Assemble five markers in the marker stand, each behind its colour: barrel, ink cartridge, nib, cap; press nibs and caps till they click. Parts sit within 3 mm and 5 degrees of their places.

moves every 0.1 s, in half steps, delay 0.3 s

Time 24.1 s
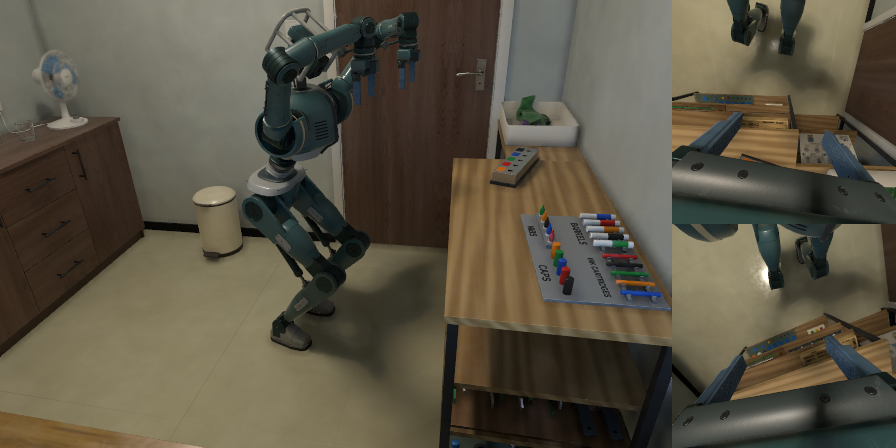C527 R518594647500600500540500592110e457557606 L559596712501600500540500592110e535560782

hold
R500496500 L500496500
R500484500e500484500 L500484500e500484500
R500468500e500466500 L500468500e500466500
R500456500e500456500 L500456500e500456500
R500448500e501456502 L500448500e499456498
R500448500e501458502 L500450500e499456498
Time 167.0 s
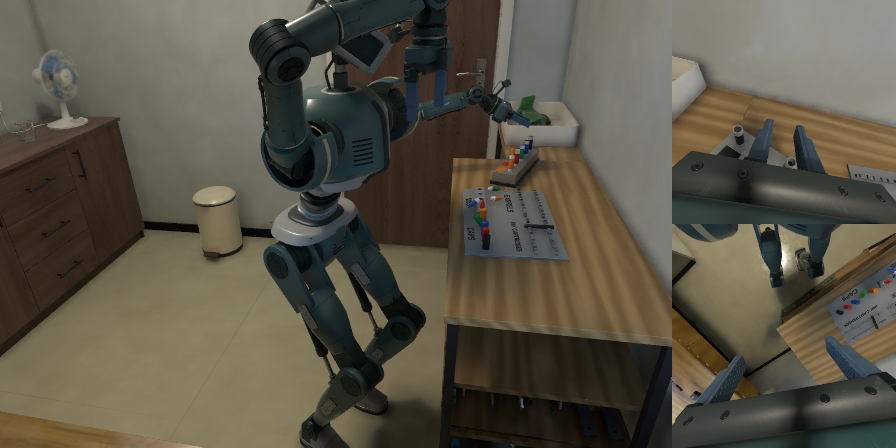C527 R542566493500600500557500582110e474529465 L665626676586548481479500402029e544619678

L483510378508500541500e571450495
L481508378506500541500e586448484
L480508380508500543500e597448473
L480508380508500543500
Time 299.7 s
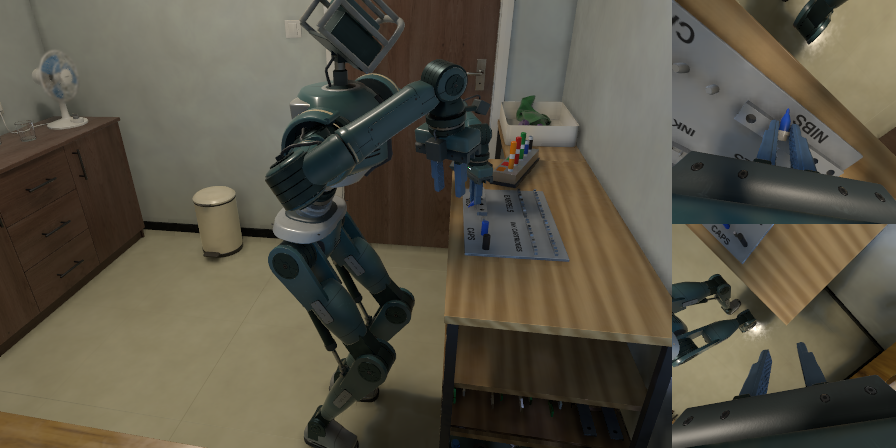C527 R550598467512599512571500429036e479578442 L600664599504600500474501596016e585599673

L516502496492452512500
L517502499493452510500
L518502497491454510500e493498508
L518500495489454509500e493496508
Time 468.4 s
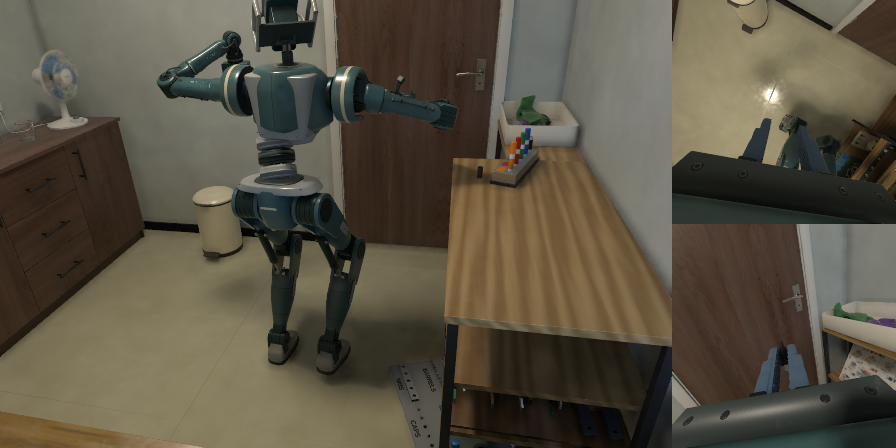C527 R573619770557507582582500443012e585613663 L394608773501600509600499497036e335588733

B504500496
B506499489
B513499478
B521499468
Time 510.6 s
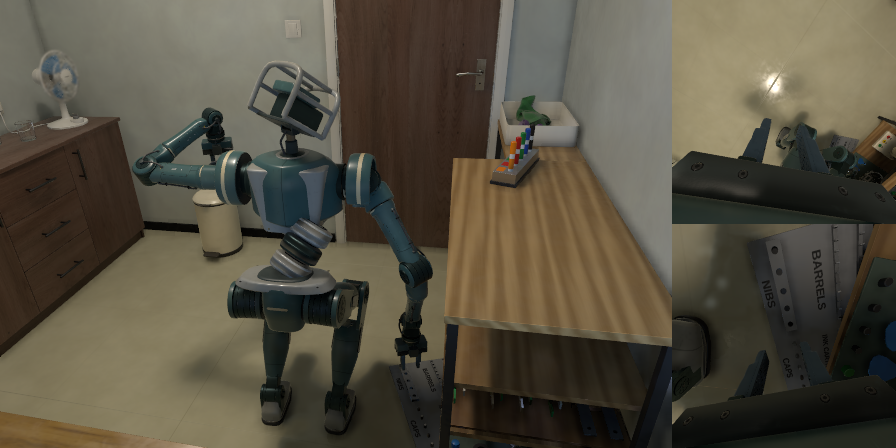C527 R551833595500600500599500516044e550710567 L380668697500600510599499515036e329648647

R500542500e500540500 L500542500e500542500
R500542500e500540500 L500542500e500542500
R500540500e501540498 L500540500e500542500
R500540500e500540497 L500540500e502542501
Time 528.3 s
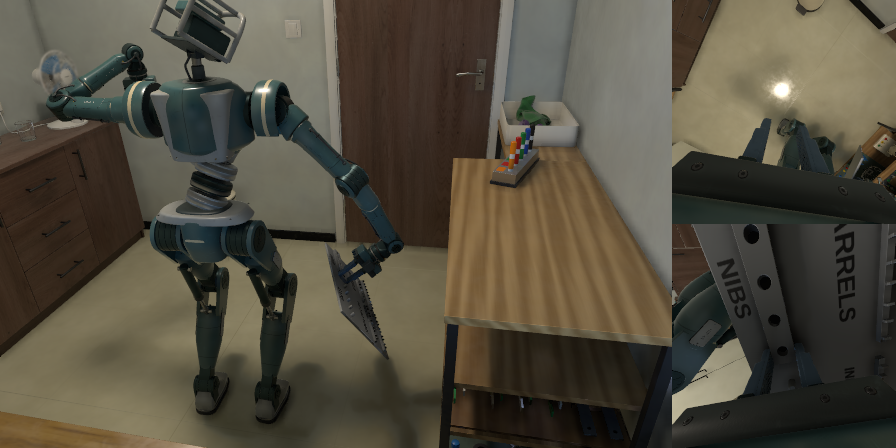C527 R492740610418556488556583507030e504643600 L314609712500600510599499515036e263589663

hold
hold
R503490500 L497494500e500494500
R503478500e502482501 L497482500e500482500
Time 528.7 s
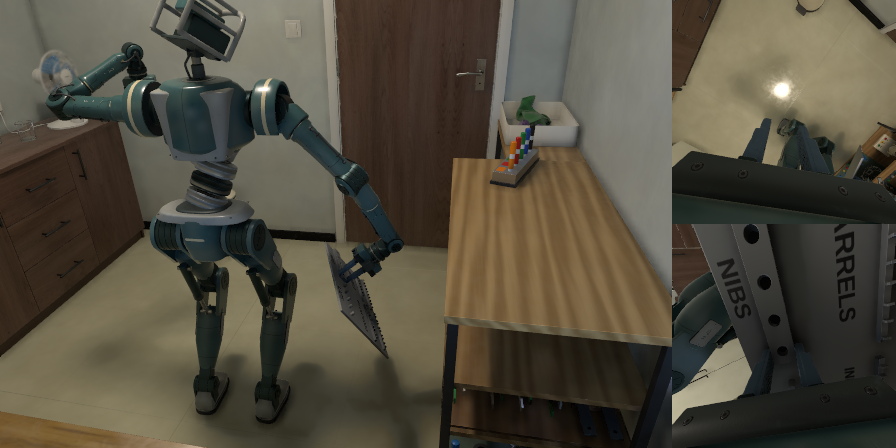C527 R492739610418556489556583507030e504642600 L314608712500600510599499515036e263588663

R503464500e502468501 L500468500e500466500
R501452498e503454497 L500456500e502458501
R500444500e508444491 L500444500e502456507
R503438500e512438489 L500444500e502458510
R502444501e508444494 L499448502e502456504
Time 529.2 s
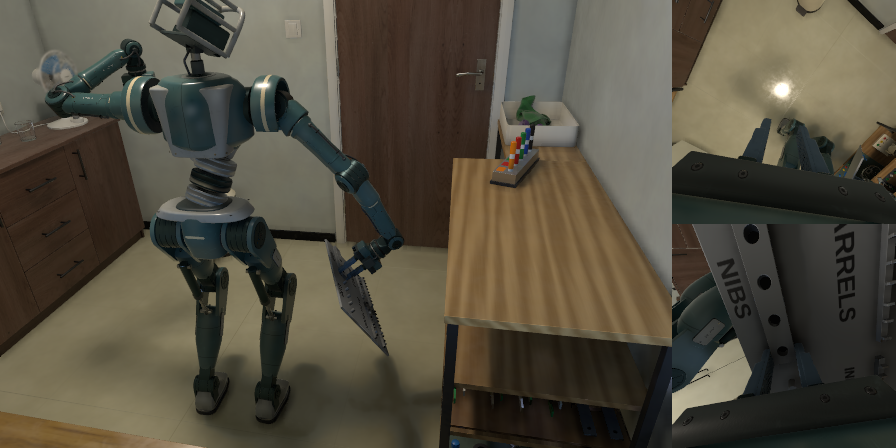C527 R492734610418556489556583507030e504636600 L314603712500600510599499515036e263582663

R500450500e503452500 L497454500e500454500
R500452500e500456500 L498456499e500454497
R503452500e503454500 L500456500e498454499
R502454501e502456501 L500458500e500454497
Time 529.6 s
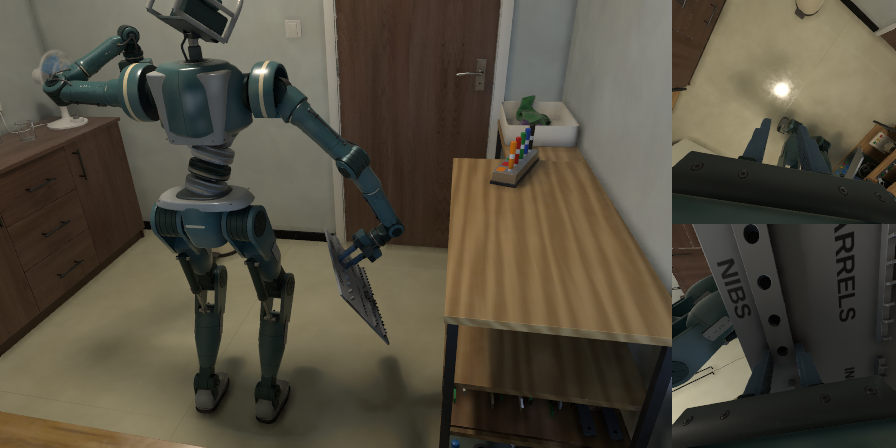C527 R492723610418556489556583507030e505627598 L314593712500600510599499515036e263575665

R502464501e494466510 L499466502e496450489
R500478500e492484512 L497482500e496464489
Re498496506
hold
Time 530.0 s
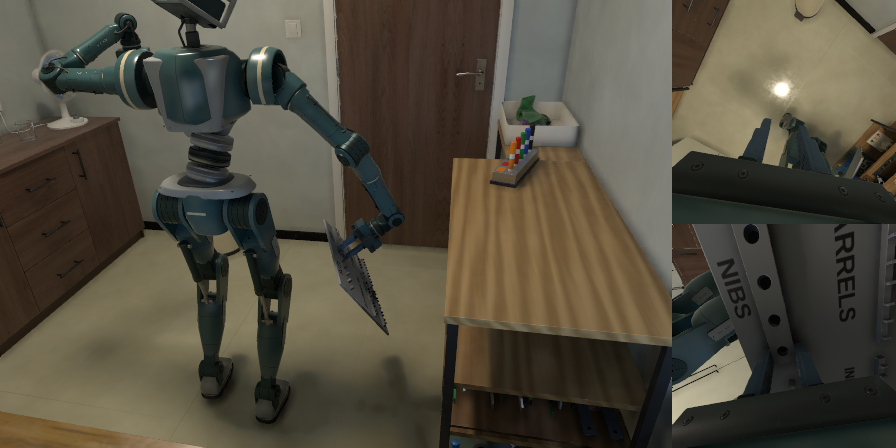C527 R492714610418556489556583507030e505617598 L314583712500600510599499515036e263565665

hold
hold
L500500500
R503494505
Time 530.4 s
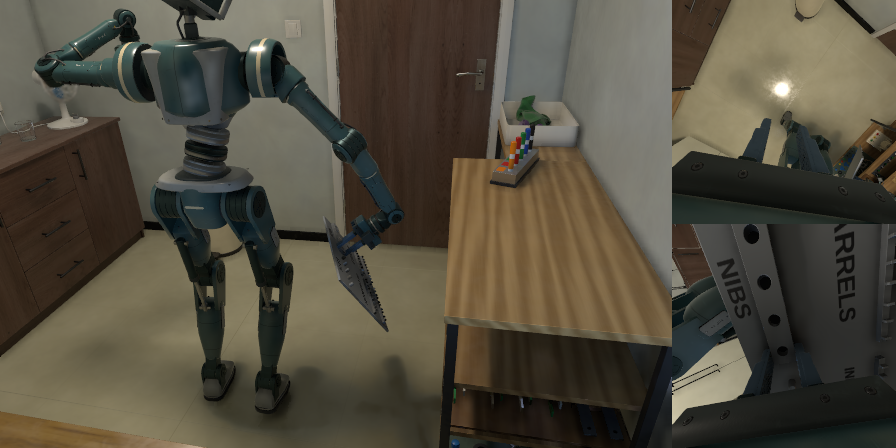C527 R492711610418556489556583507030e503615600 L314581712500600510599499515036e263561663

R505488512
R504482522
R505478528500498500500
R507476535
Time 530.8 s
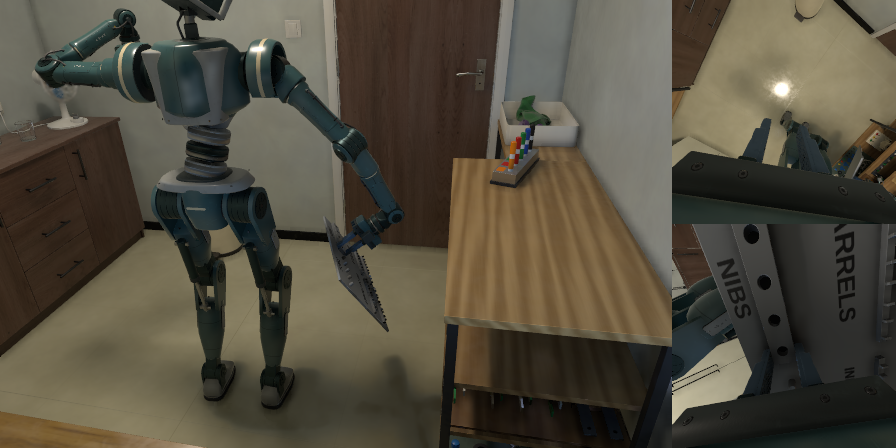C527 R492711610418556489556583507030e503615600 L314581712500600510599499515036e263561663

R507472541500496500500
R507468546498496499500
R506466551498496499500
R505462552500496500500
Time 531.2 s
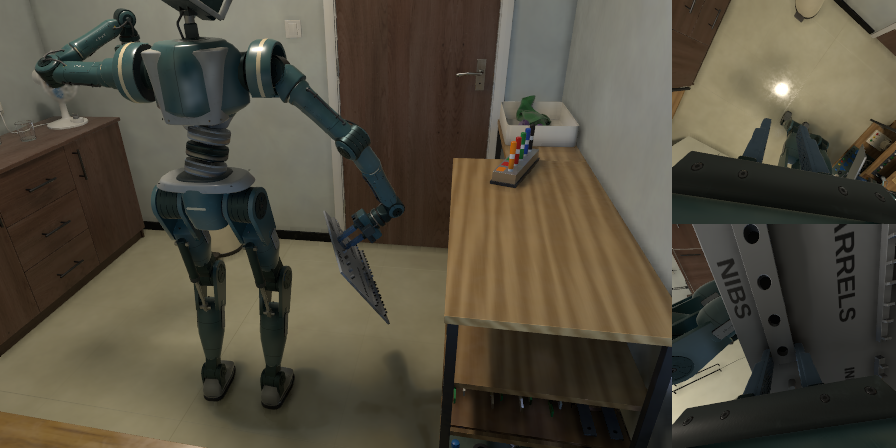C527 R493707617418556488555583508030e507612601 L314581712500600510599499515036e263561663

R505460555502494501500
R504458556500494500500
R502456558501496498500
R502454555501496498500
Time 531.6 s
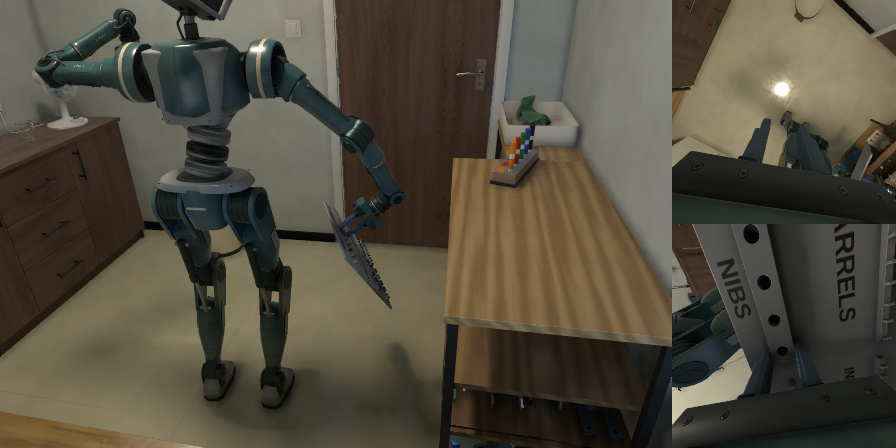C527 R494700628419556484555583509030e510608604 L314581712500600510599499515036e263561663

R502452555500494500500
R501452557500492500500
R499454555500494500500
R498454554500494500500
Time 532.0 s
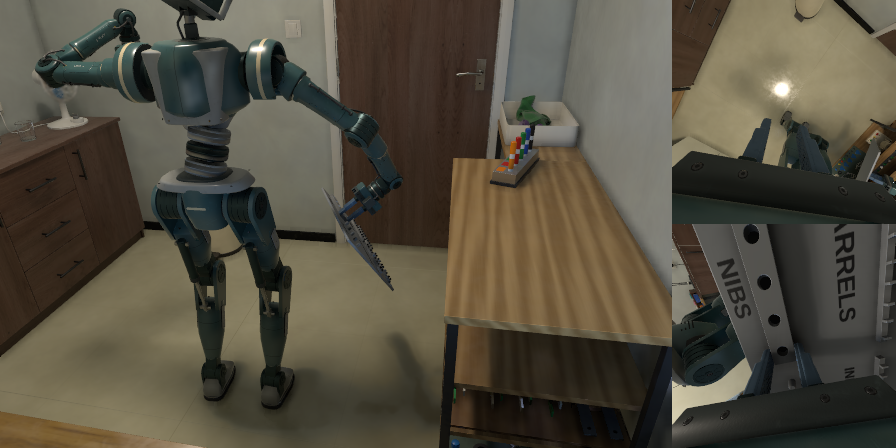C527 R494693639419556482555583512030e513605606 L314581712500600510599499515036e263561663

R496454550500494500500
R497454548501494498500
R497456543501494498500
R497458540
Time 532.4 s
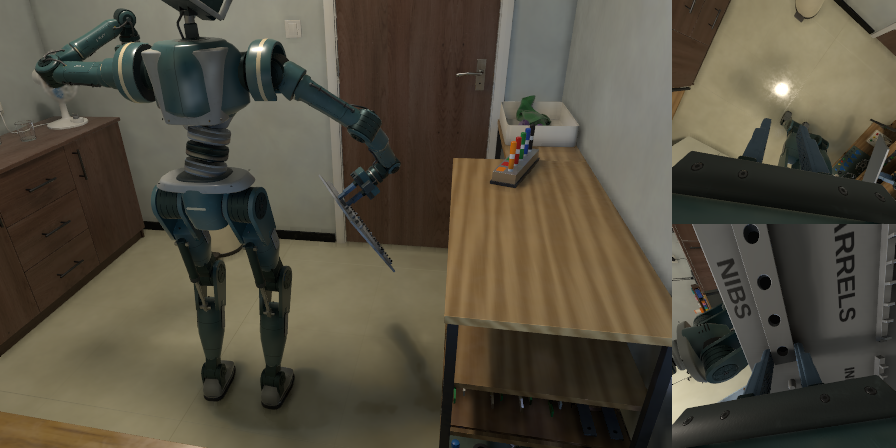C527 R494682652420556476554583514030e515603612 L314581712500600510599499515036e263561663

R495462536500496500500
R495464533500496500500
R496470529500496500500
R496474523500496500500
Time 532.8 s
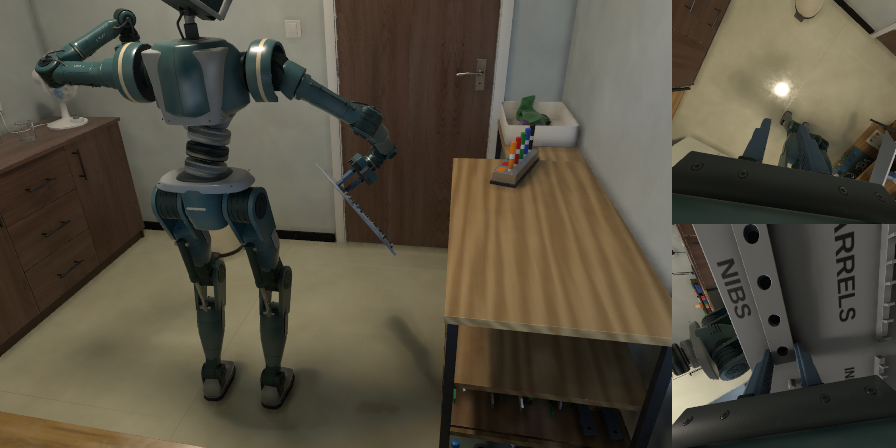C527 R493675660422556474554583517030e516602615 L314581712500600510599499515036e263561663

R495478517
R498484511
hold
hold
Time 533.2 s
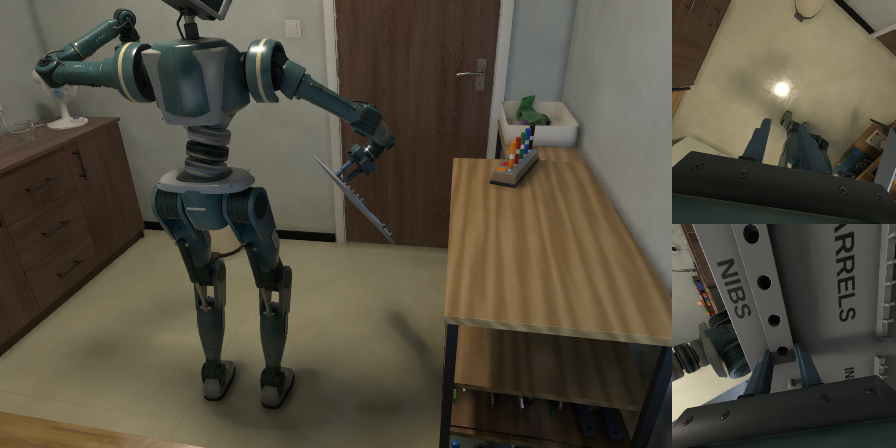C527 R492669666422556471553583519030e516602619 L314581712500600510599499515036e263561663

R500496500498498499500
hold
hold
R502496501
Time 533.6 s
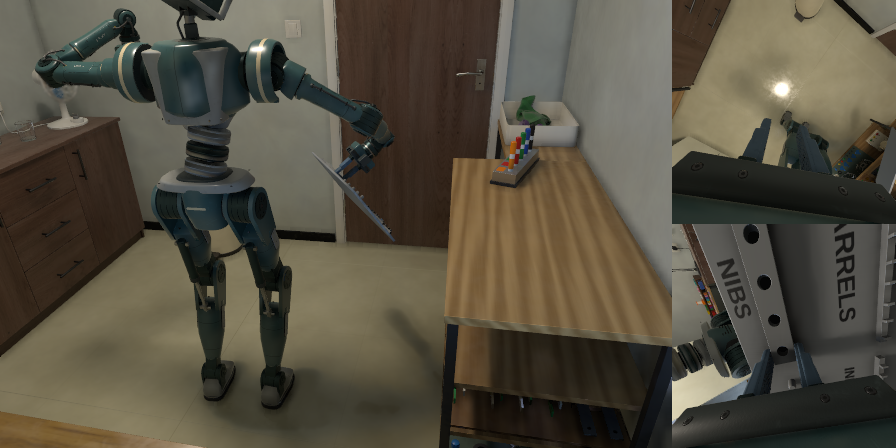C527 R492667668422556471553583519030e517602619 L314581712500600510599499515036e263561663

Re510482506 L498500499
Re516470512
Re518466513
Re515470513
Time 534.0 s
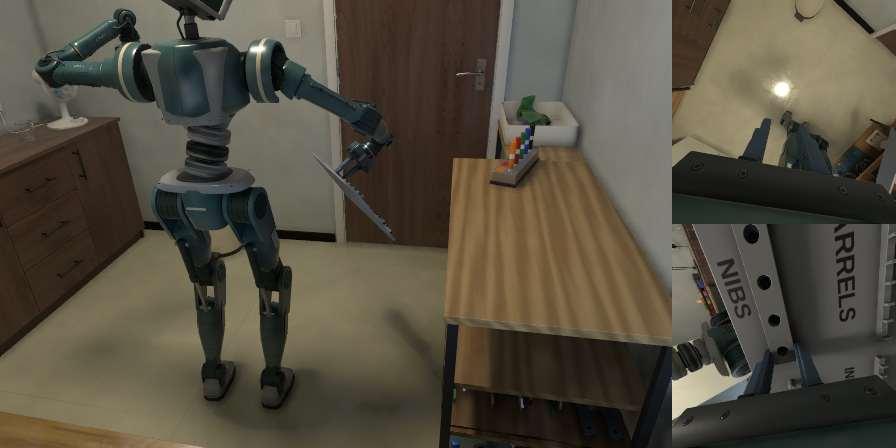C527 R492667668422556470552583519030e517602620 L314581712500600510599499515036e263561663

Re514470515
Re512472516
Re511474515
Re510476516
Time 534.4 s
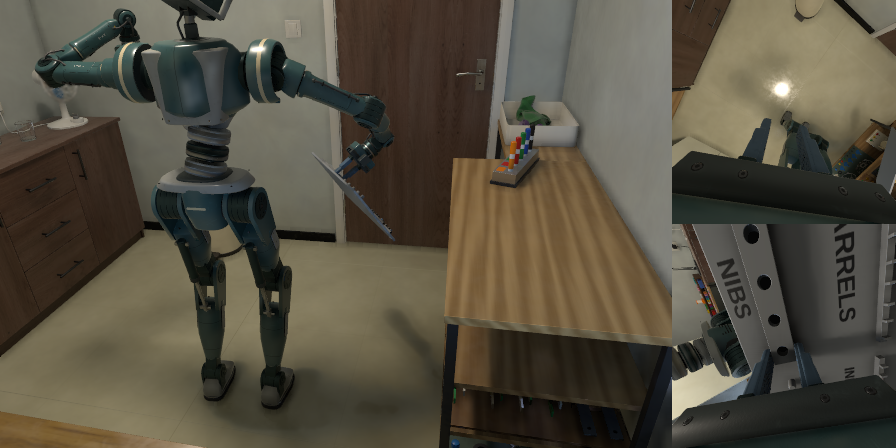C527 R492667668422556471552583519030e520595623 L314581712500600509599499515036e263561663

Re508476515
Re507478514
R499496502e507476517
Re505478518
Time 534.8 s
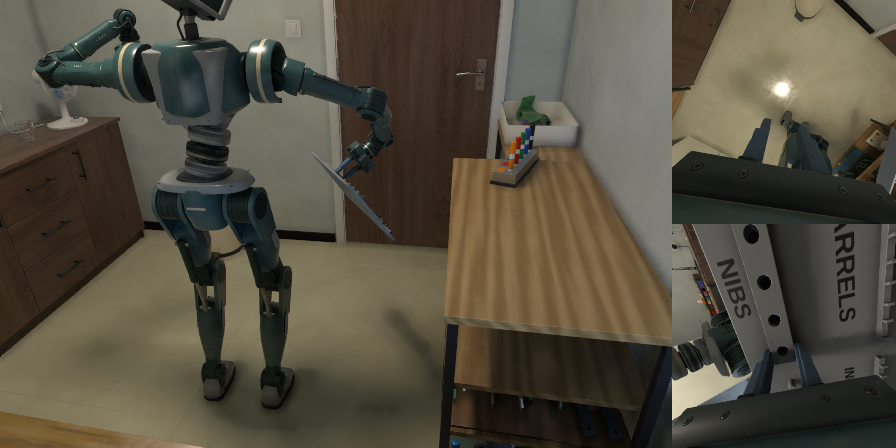C527 R492667668422556470552583519030e522591626 L314581712500600510599499515036e263561663

R502496501e504480517
Re504480514
hold
hold
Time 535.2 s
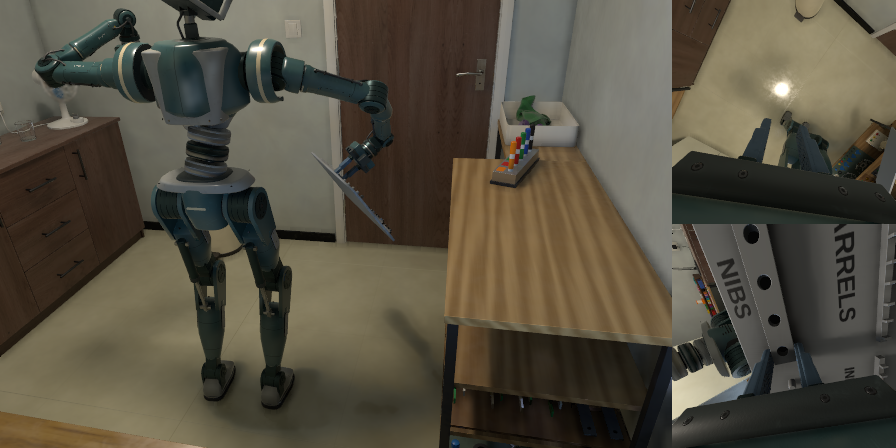C527 R492667668422556471552583519030e523586629 L314581712500600510599499515036e263561663

hold
R499488507
R497480513500498497500
R496470520501496498500
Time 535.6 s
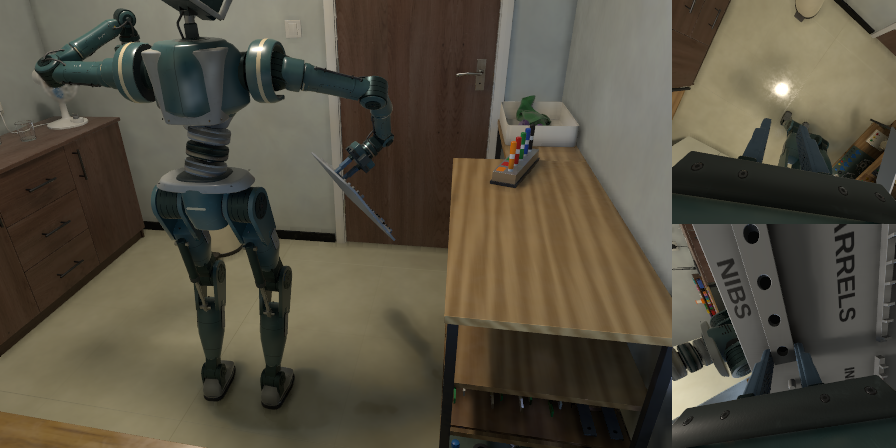C527 R492667668423556470553583519030e523584631 L314581712500600510599499515036e263561663

R494464524500494500500
R491460529500494500500
R488456532500494500500
R488450535500494500500
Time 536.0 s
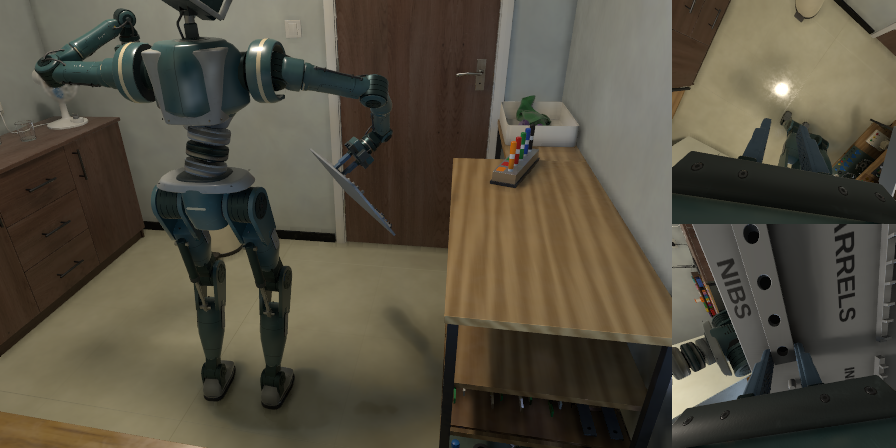C527 R491663671423556469552583520030e524583632 L314581712500600510599499515036e263561663

R487446536500492500500e500484521
R484444536501492498500e500482521
R484442536501492498500e498484520
R484440534500492500500e497486521
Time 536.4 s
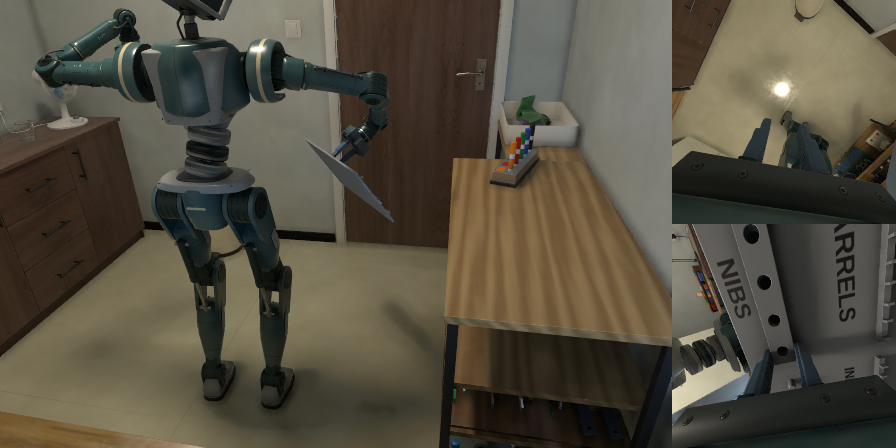C527 R489654678425556465551583523030e523581635 L314581712500600510599499515036e263561663

R482440532500492500500e497486521
R482440532500494500500e497486521
R484442531500494500500e496486523
R483444525500492500500
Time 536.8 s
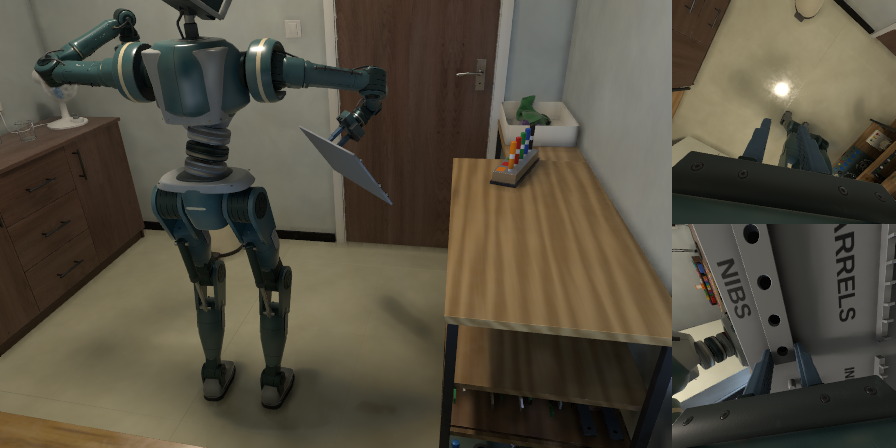C527 R485642686427556460550583526030e523578639 L314581712500600509599499515036e263560663

R483446522501492498500
R484448521501494498500
R484452518500496500500
R487458515500496500500
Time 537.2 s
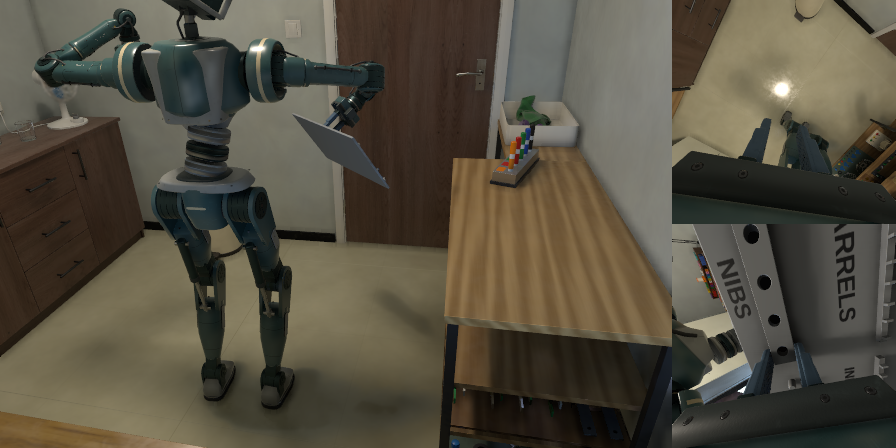C527 R482631692430556456548583529030e522575644 L314581712500600509599499515036e263560663

R489464512500496500500
R491470511500496500500
R492476506
R496486505
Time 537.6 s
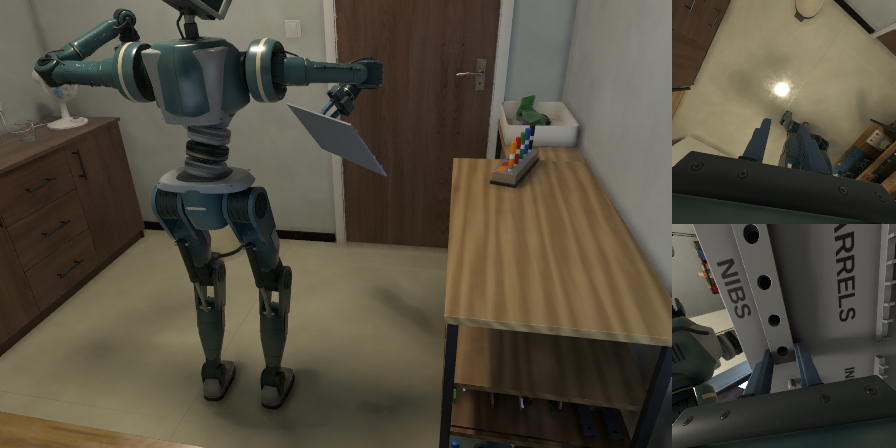C527 R478621696432556454547583531030e521573648 L314581712500600509599499515036e263560663

R499492502
hold
hold
hold
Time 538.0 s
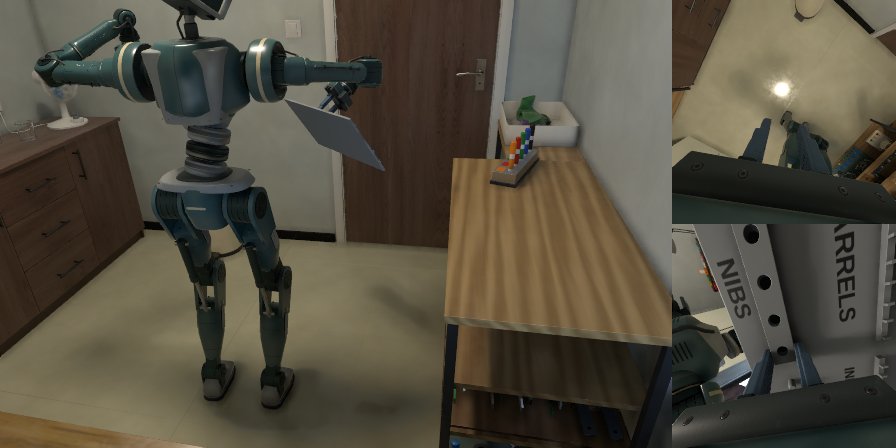C527 R477618697432556453546583531030e521572649 L314581712500600509599499515036e263560663

hold
hold
R500496500
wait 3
B500497498
B500494495
B499491492
B499489489
B499486486
B499483484
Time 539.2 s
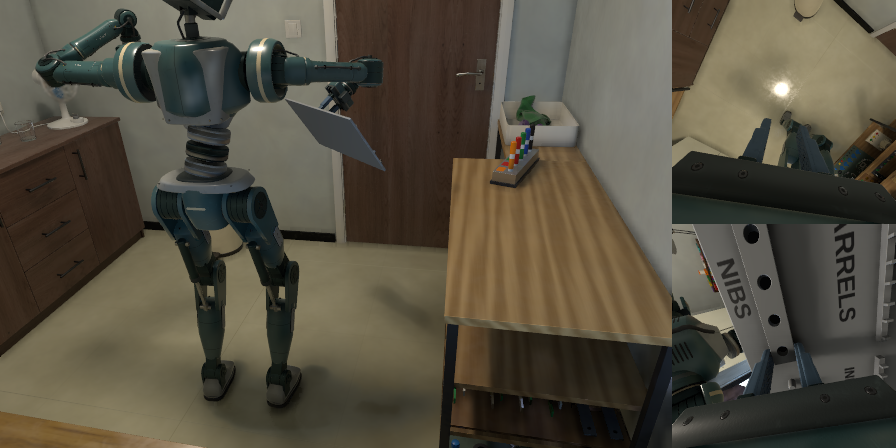C527 R478618696431556453547583531030e522572648 L315581712500600509599499514036e264560663

B499481482
B498478480
B498476477
B498474475
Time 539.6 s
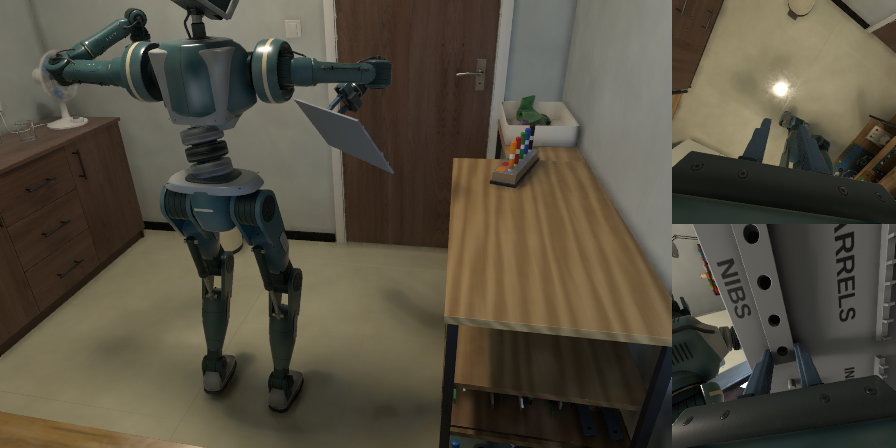C527 R487618691430556456548583529030e529572641 L325581714500600509599499510036e272560667

B498472473
B498469471
B497468469
B497466468
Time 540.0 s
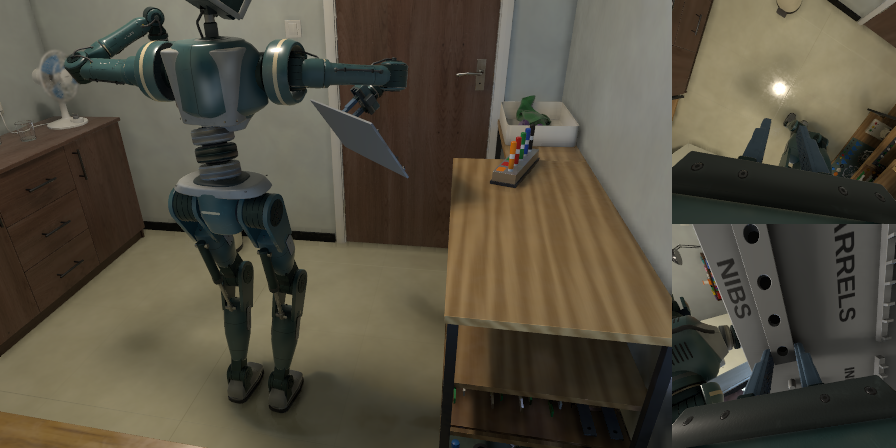C527 R504618680426556462550583525030e543572625 L343581715501600509600499503036e289560673

B497465467
B497463465
B497462464
B497462464
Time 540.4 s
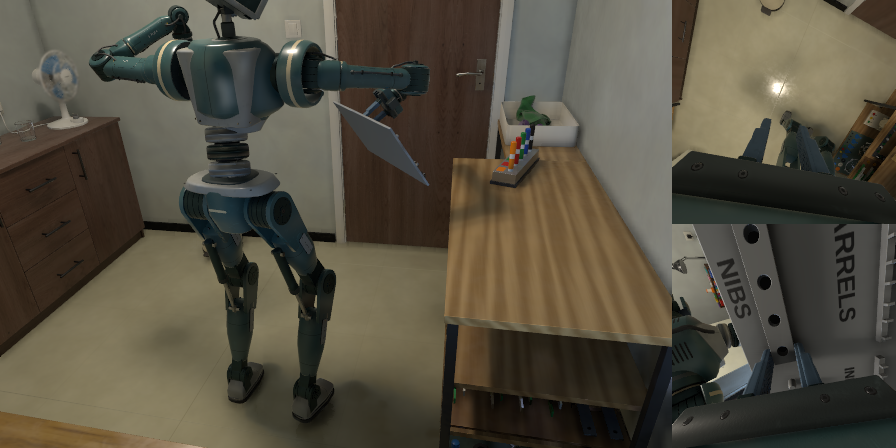C527 R520618667424556468552583521030e553572611 L363581715502600509600499494036e304560677

B496461463
B496461462
B496460462
B497460462
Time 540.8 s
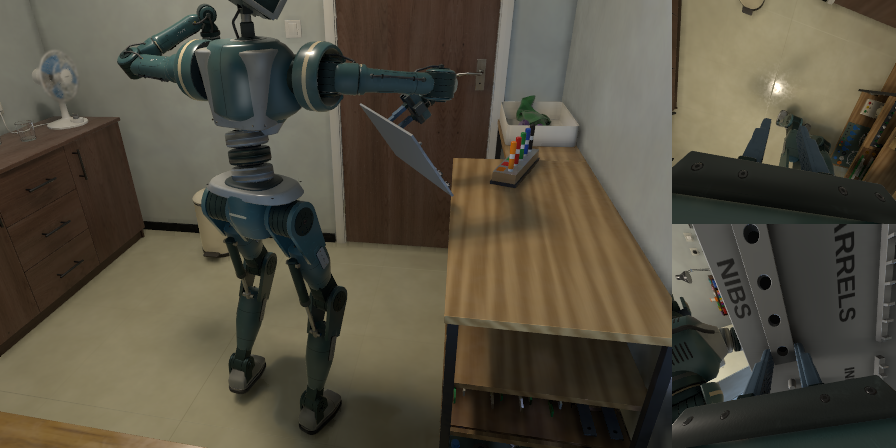C527 R543618645420556477554583514030e570572583 L393581712503600509598499482036e332560682

B497460462
B496461463
B496461464
B497462464
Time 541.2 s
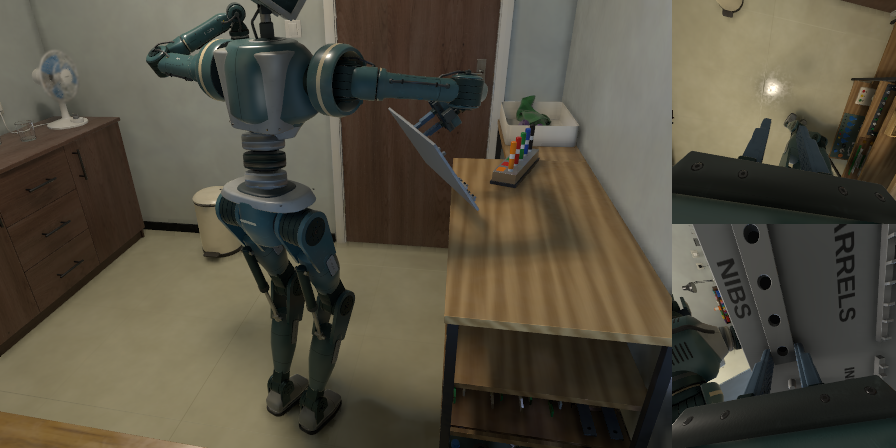C527 R559618625418556486555583509030e579572563 L417581707504600509596499472036e350560683

B497463465
B497464466
B497466467
B497467469
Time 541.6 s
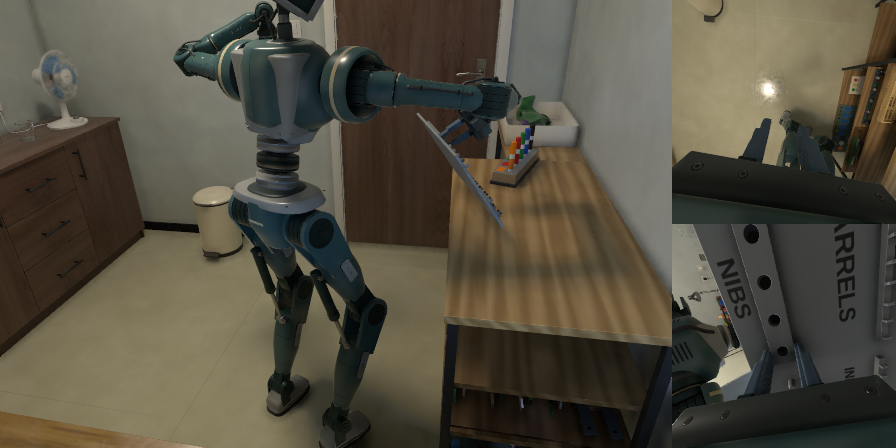C527 R575618601417556495556583503030e588572538 L442581698505600508592499462036e374560682

B497469470
B498471472
B498473474
B498475477
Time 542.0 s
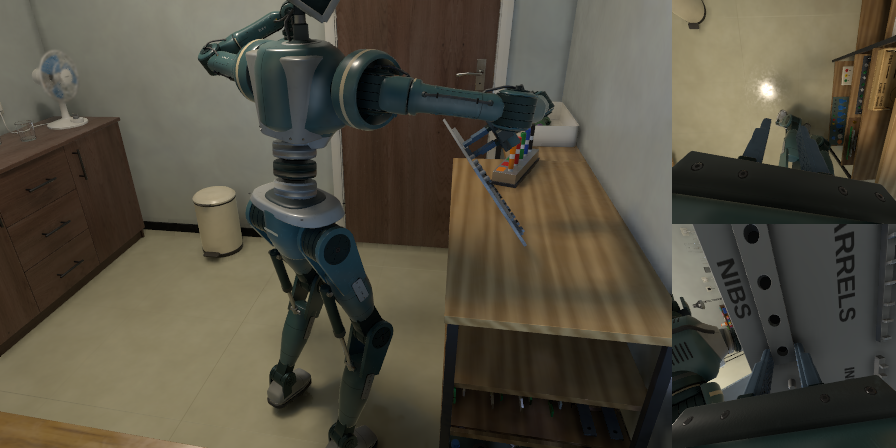C527 R587618578417556503556583497030e593572514 L465581688505600508588499453036e394560679

B498477479
B499480481
B499482483
B499485485
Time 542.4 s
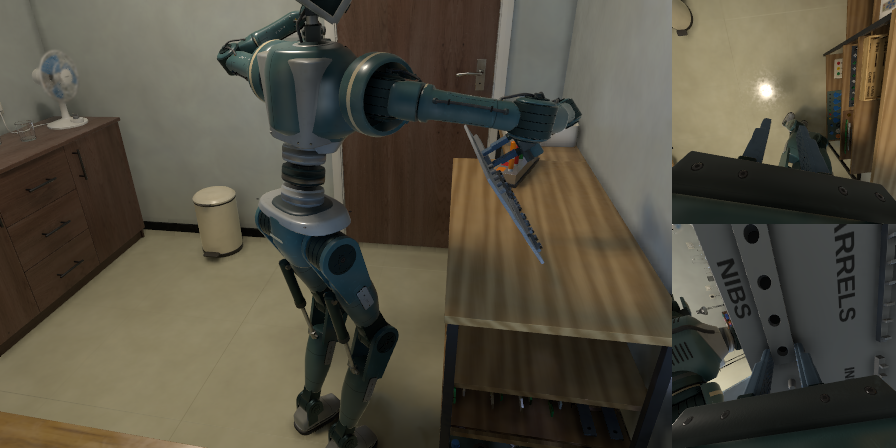C527 R594618559418556510555583493030e596572495 L481581678506600507584499446036e411560675

B499488488
B499491491
B500493494
B500496497
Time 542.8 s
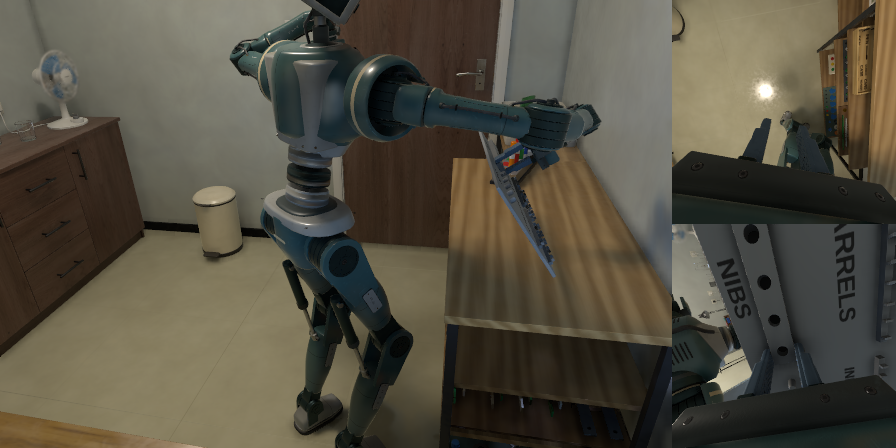C527 R599618546418556514555583490030e597572482 L492581671506600507581499442036e421560672

hold
hold
R498500500500502500500
R500504500502504500500
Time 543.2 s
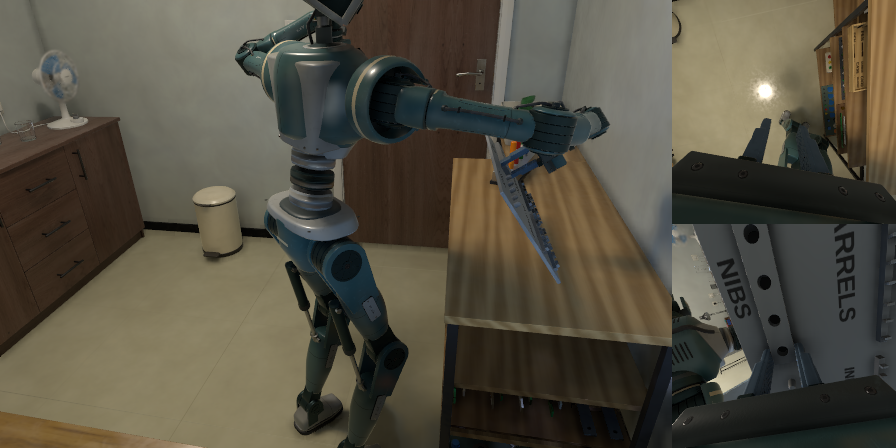C527 R600618541419556516555583489030e597572477 L496581668507600507580499440036e425560670

R502508498
R500508498
R498512498
R500514498
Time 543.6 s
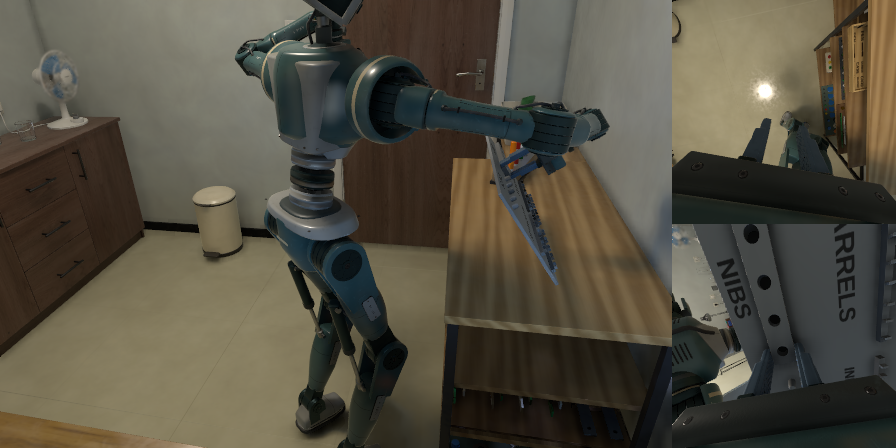C527 R600619542419555517554583489030e597572476 L496581668507600507580499440036e425560670

R500516496
R500516496
R500516496
R500514498
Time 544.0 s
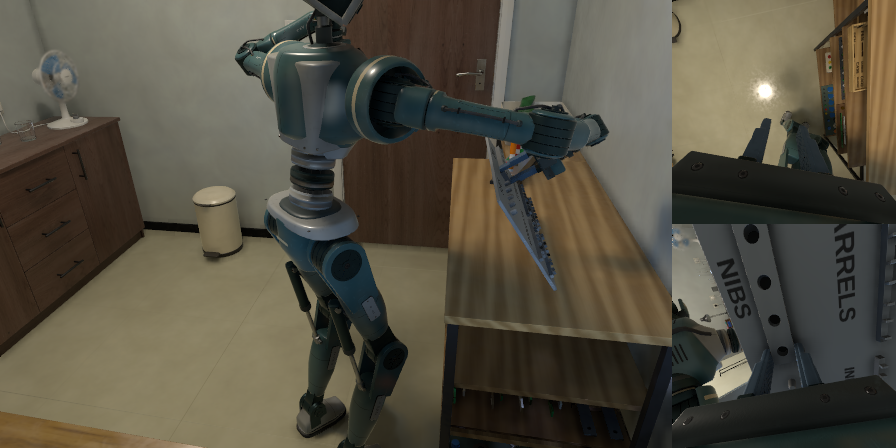C527 R600623541419556518554583489030e596574476 L496581668507600507580499440036e425560670

R500512498
R500510498
R500506498
R500502498
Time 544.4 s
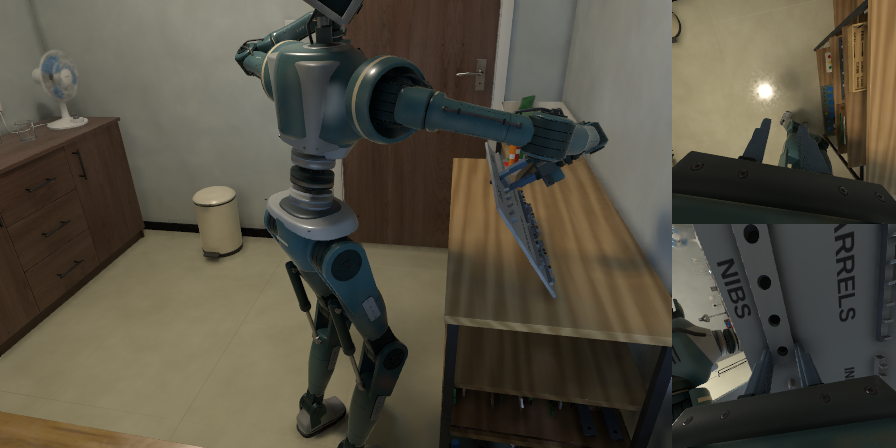C527 R600626540419555518554583489030e596575477 L496581668507600507580499440036e425560670

hold
hold
R500496500
hold
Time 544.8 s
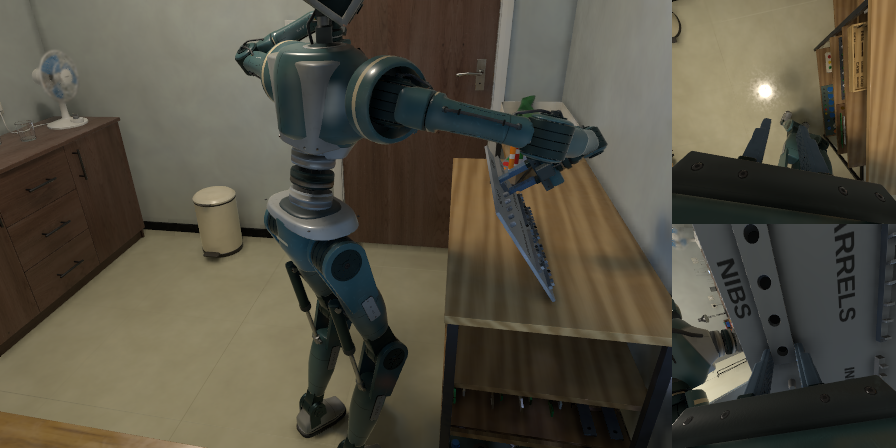C527 R600629540419556518554583489030e596576477 L496581668507600507580499440036e425560670

hold
R502500500
R502502500500500498500
R502504498500500496500
R504504498500500494500
R508506497499500492500
R512508497499500490500
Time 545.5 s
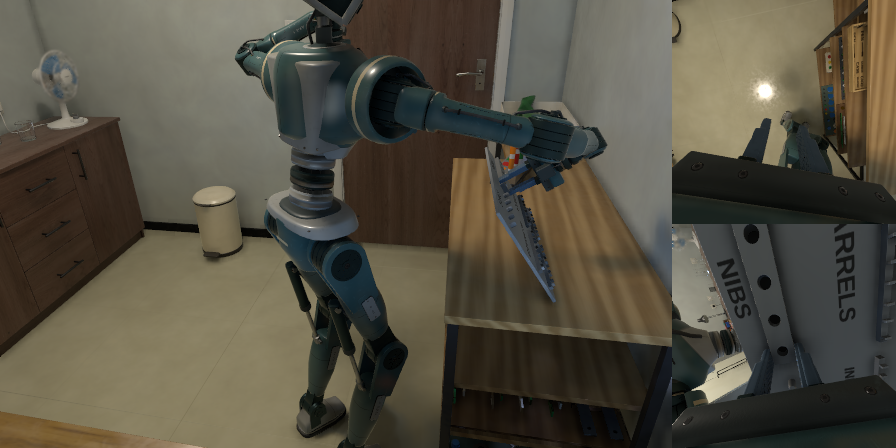C527 R600629540419556517555583488030e596576477 L496581668507600507580499440036e425560670

R512510495499500488500
R512512495497500486500
R514514495497498484500
R514514497497498484500
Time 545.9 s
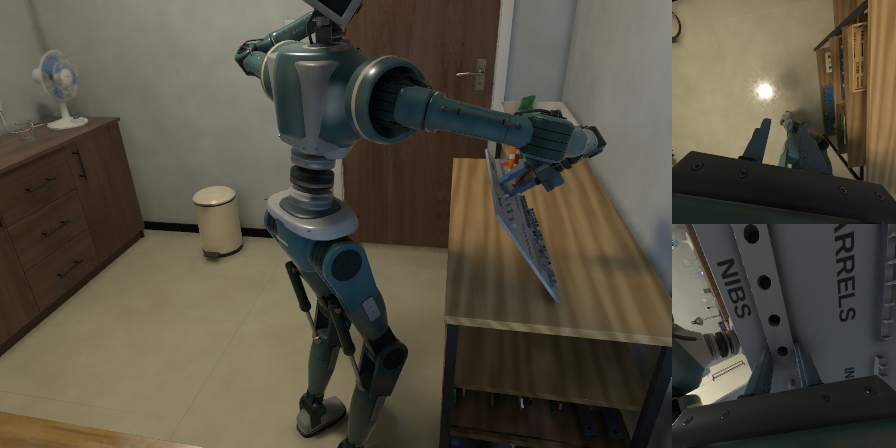C527 R600630540422560517558580487030e596576477 L496581668507600507580499440036e425560670

R514514497497500484500
R514516497497500484500
R514518497497500484500
R516520497497500482500
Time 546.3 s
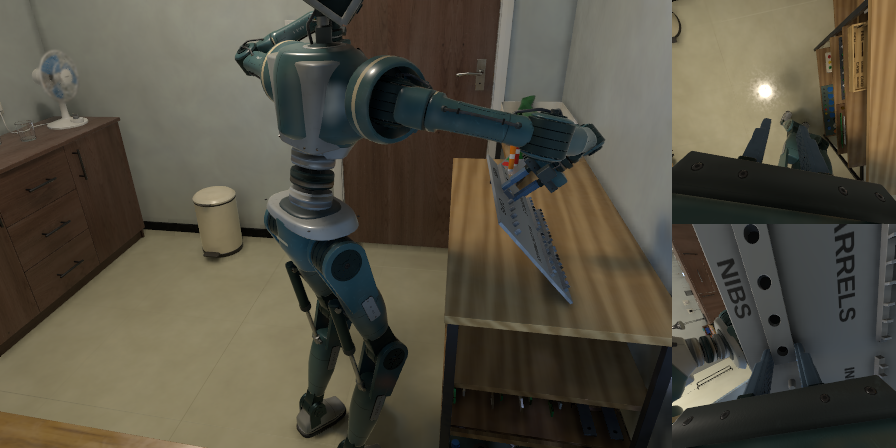C527 R603634539428568515566573486030e596575476 L496581668507600507580499440036e425560670

R516522497497500482500
R516522497497500482500
R516524495497500482500
R518526495497500482500
